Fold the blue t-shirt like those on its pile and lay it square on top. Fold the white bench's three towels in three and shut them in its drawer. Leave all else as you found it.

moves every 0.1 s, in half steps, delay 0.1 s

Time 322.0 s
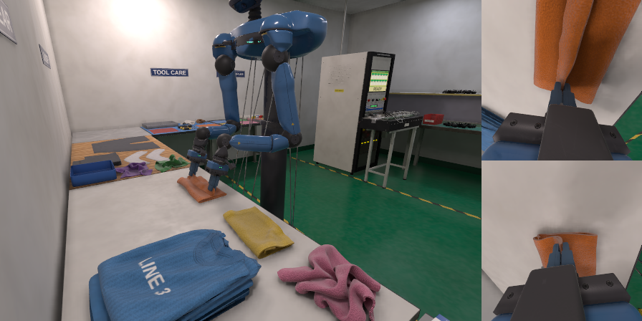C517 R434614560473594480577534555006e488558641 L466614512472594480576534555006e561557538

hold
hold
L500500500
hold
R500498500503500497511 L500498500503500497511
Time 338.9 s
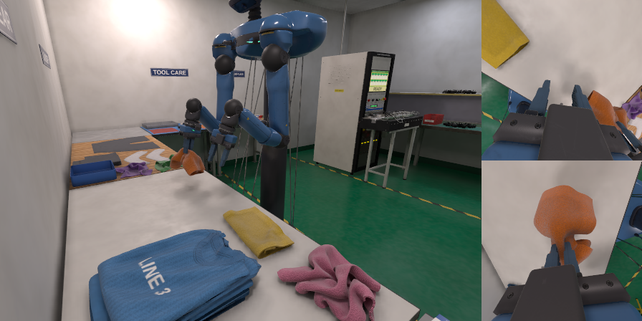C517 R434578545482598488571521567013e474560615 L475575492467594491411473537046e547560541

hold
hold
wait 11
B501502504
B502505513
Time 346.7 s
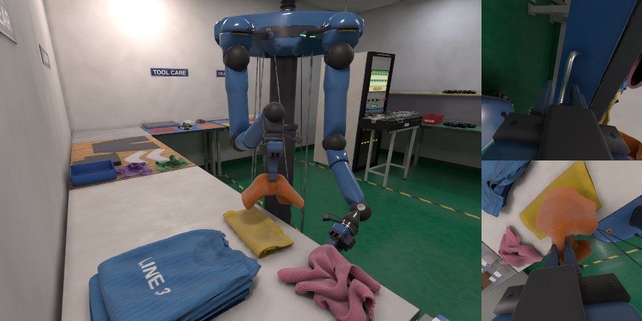C517 R529578454498598478493522597013e500560530 L572644429432557454452418468036e605560517

L491504493
hold
hold
L496502500500500500487
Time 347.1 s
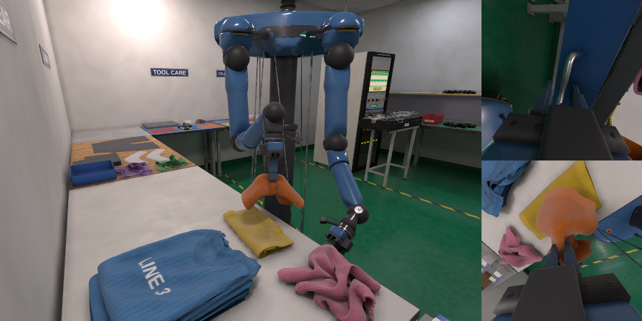C517 R529578454498598478493522597013e500560530 L569646427432557455452418468036e605559514

L492502497500500500465
L496500495
L498500496
hold
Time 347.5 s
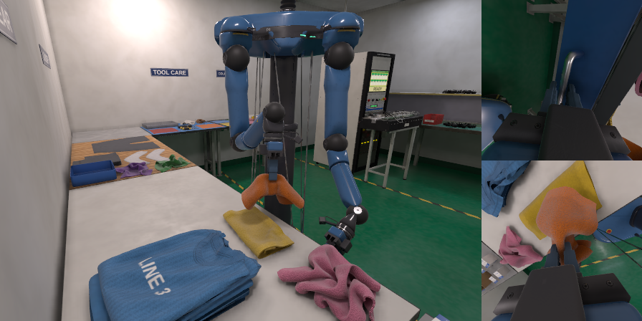C517 R529578454498598478493522597013e500560530 L568646427432557455452418468014e604559514

hold
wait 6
L503500503
L509500507
L515500511
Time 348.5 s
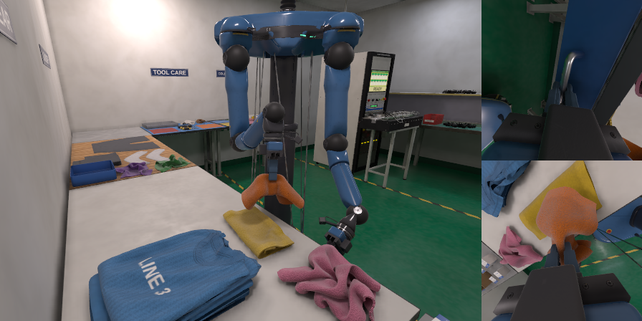C517 R529578454498598478493522597013e500560530 L568646427432557455452418468012e604559513

L522500517
L528500521
L529500522
L532500523
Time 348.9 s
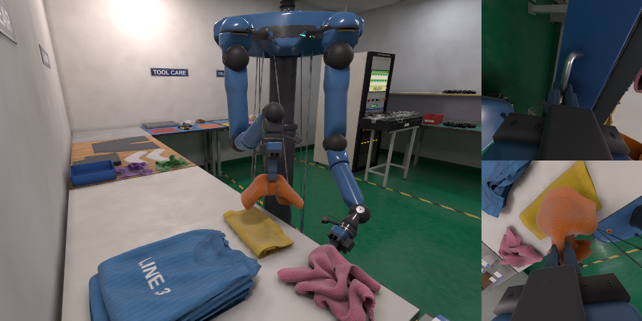C517 R528578454498598478493521597013e500560530 L572646429432557455452418468012e605560515

L535500526500500500500
L540500528
L543500530
L546500532
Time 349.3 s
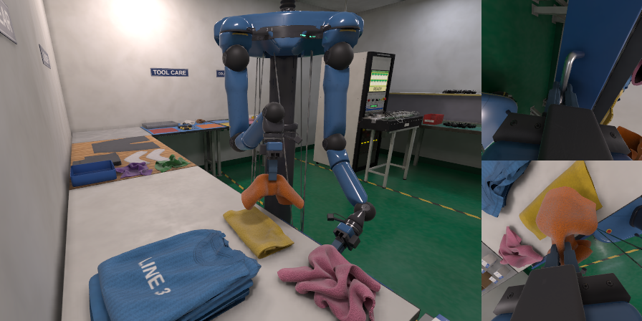C517 R529578454498598478493521597013e500560530 L579646434432557455452418468012e605560519

L549500534
L552500536
L556500539
L559500542
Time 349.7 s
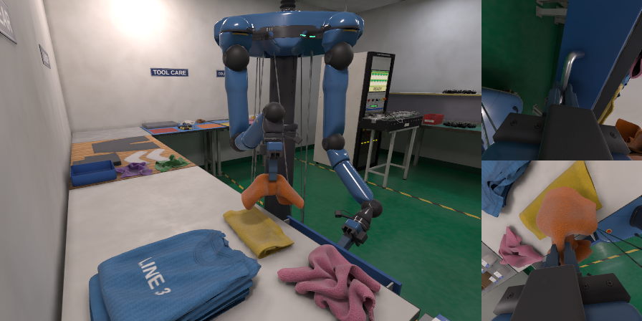C517 R529578454498598478493521597013e500560530 L589646441431557455453418468012e606560522

L562500543
L565500546
L568500547
L571500550
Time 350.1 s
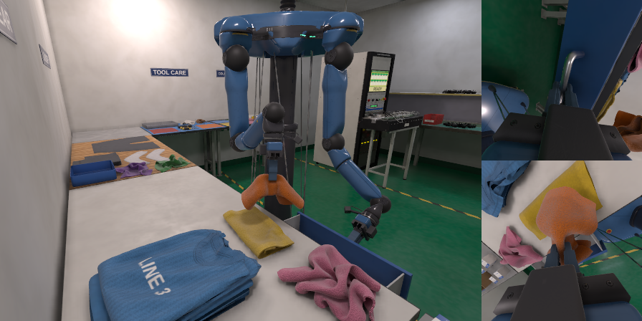C517 R529578454498598478493521597013e500560530 L603646450431557455453418468012e606560524

L569500549
L544500531
L516500513
hold
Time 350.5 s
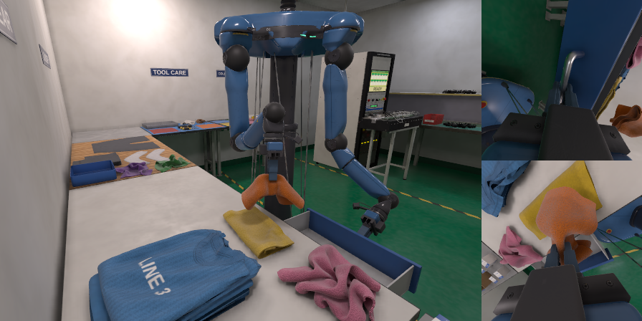C517 R529578454498598478493521597013e500560530 L614646457431557455453418468012e609560523

hold
hold
hold
hold
hold
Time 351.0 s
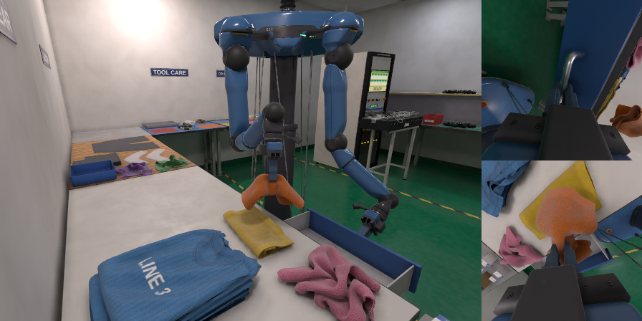C517 R529578454498598478493521597013e500560530 L614646457431557455453418468012e609560523

hold
hold
hold
hold
hold
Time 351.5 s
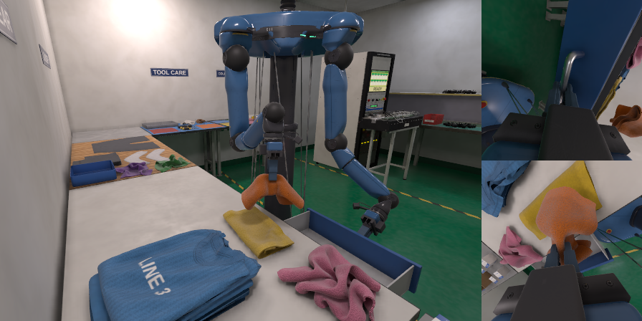C517 R529578454498598478493521597013e500560530 L614646457431557455453418468012e609560523

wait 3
L514500512
L523500518
L528500521
L528500521
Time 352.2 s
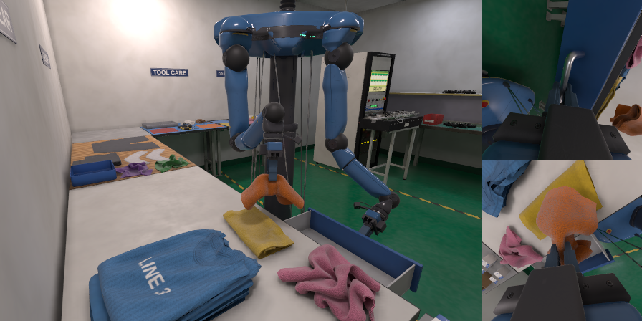C517 R528578454498598478493521597013e500560530 L616646458431557455453418468012e609560523

L528500521
L528500521
L528500521
L528500521
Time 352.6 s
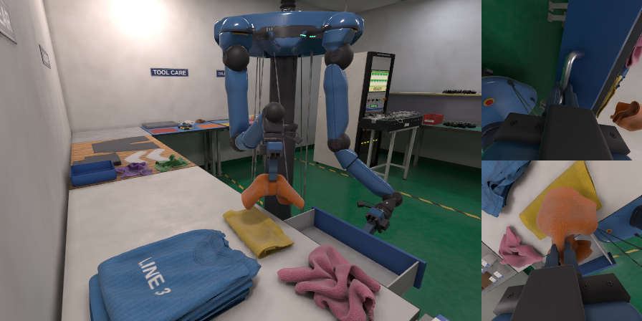C517 R529578454498598478493521597013e500560530 L621646462431557455453418468012e612560522

L528500521
L526500521
L518500516
hold
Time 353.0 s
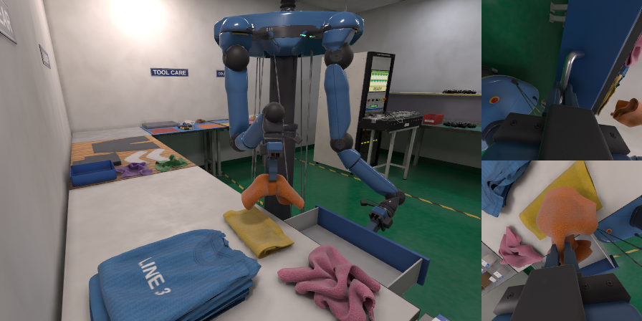C517 R529578454498598478493521597013e500560530 L626646465431557455453418468012e615560521

hold
hold
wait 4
R536500509501492502500 L502500506499500498510
R572502515499484503500 L502500506499500498524
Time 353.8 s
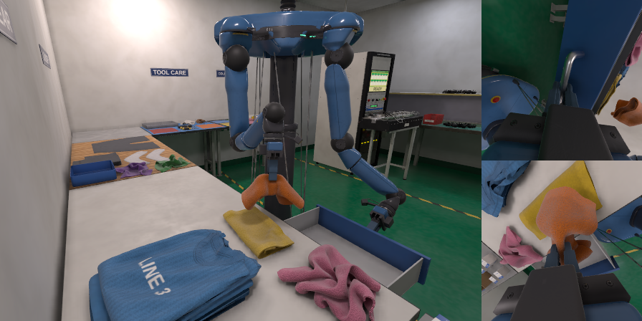C517 R529578454498598478493521597013e500560530 L627646465431557455453418468012e615559521

R581504516499480503500
R578506515501480502500 L503498503500500500516
R571510513501480502500 L509494507
R566512511500482500500 L521488513
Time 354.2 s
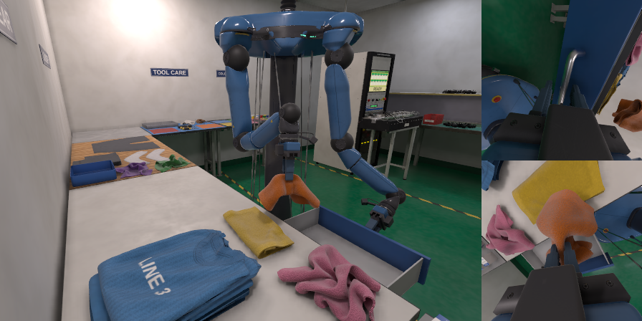C517 R545579457498598478480521596013e505559527 L628646467431557455453418468038e615560522

R559516512500482500500 L533480521
R555516511499480503500 L539472525
R550518509499480503500 L534468525
R544520507501482502500 L525466518501500497508
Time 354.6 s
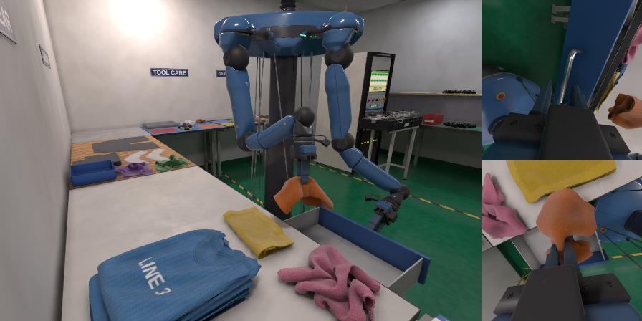C517 R559583460500597478466521592013e509559525 L634642471432557455453418468038e616559522

R535522507501482502500 L514464507505500491500
R528526505501482502500 L504462498508500483514
R522534506504486500500 L501460493509498481500
R519542505507492501500 L502456488509498481519
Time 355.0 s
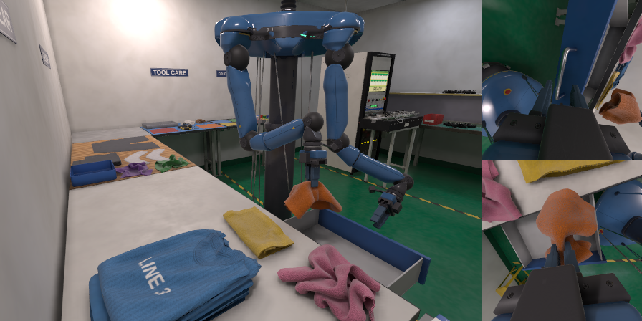C517 R568588461501598478453520586013e512558525 L638634473436564457447423465038e609560525

R519554503509494501500 L505450485509498481500
R519564503510494502500 L507448482509498481506
R516572502510494502500 L506444478509498481500
R512574502511494500500 L504440474511500480506
